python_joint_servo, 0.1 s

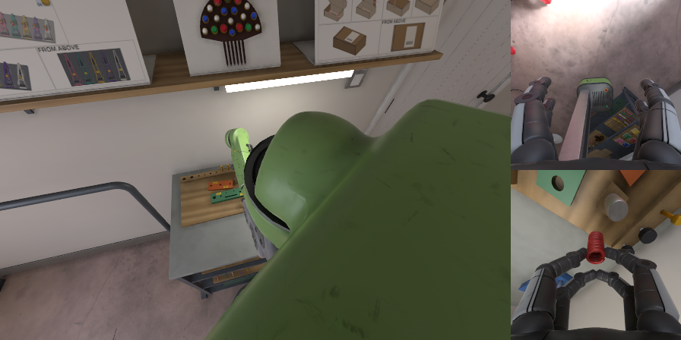R joints 44 14 15 77 127 117 104, 399 -585 919, -4 -29 -96, 99 -15 0, 20, tips 18 -18 146, 18 18 146, -18 6 142, -18 -5 142. L joints 95 -29 91 53 65 -154 145, 48 570 1059, 0 0 -100, 100 -9 0, 126, tips 18 74 147, 18 -74 147, -18 -74 147, -18 74 147. Torso joints 822. Base. Head -60 52. Camera 70 -66 1662, 31 -54 -78, -87 -50 0
right.servo_j([0.763, 0.236, 0.259, 1.342, 2.215, 2.038, 1.807])
right.gripper.move(0.020)
right.move_thumb(0.018, -0.018, 0.146)
right.move_index(0.018, 0.018, 0.146)
right.move_middle(-0.018, 0.006, 0.142)
right.move_ring(-0.018, -0.005, 0.142)
left.servo_j([1.658, -0.508, 1.595, 0.918, 1.137, -2.690, 2.531])
left.gripper.move(0.126)
left.move_thumb(0.018, 0.074, 0.147)
left.move_index(0.018, -0.074, 0.147)
left.move_middle(-0.018, -0.074, 0.147)
left.move_ring(-0.018, 0.074, 0.147)
torso.move(0.822)
base.move(0.000, 0.000, 0.000)
head.move(-1.049, 0.901)

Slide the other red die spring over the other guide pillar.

right.servo_j([0.810, 0.265, 0.280, 1.323, 2.142, 2.128, 1.858])
right.gripper.move(0.005)
right.move_thumb(0.018, -0.001, 0.140)
right.move_index(0.018, -0.004, 0.137)
right.move_middle(-0.018, -0.003, 0.138)
right.move_ring(-0.018, 0.004, 0.138)
head.move(-1.051, 0.901)
